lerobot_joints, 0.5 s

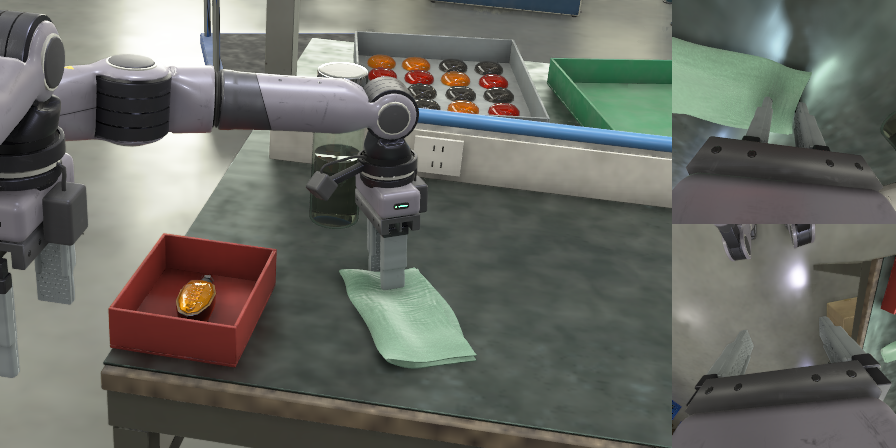R joints 111 3 -81 91 -69 99 -89, 338 37 978, 0 0 -100, 0 100 0, 94. L joints 84 44 -85 25 89 -83 8, 557 551 774, 7 -1 -100, -46 89 -4, 33. Torso joints 243. Camera 668 -635 1441, -13 88 -45, 98 18 6
{"right_j1.pos": 111.0, "right_j2.pos": 2.9, "right_j3.pos": -80.8, "right_j4.pos": 90.8, "right_j5.pos": -68.7, "right_j6.pos": 99.3, "right_j7.pos": -88.6, "right_grip.pos": 100, "left_j1.pos": 83.9, "left_j2.pos": 43.8, "left_j3.pos": -84.8, "left_j4.pos": 25.1, "left_j5.pos": 89.3, "left_j6.pos": -82.9, "left_j7.pos": 8.4, "left_grip.pos": 35, "t1.pos": 242.6}

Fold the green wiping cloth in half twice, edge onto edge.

{"right_j1.pos": 110.9, "right_j2.pos": 2.8, "right_j3.pos": -80.8, "right_j4.pos": 90.5, "right_j5.pos": -68.7, "right_j6.pos": 99.4, "right_j7.pos": -88.8, "right_grip.pos": 100, "left_j1.pos": 83.0, "left_j2.pos": 43.1, "left_j3.pos": -82.7, "left_j4.pos": 23.4, "left_j5.pos": 91.5, "left_j6.pos": -82.4, "left_j7.pos": 6.8, "left_grip.pos": 27, "t1.pos": 242.2}
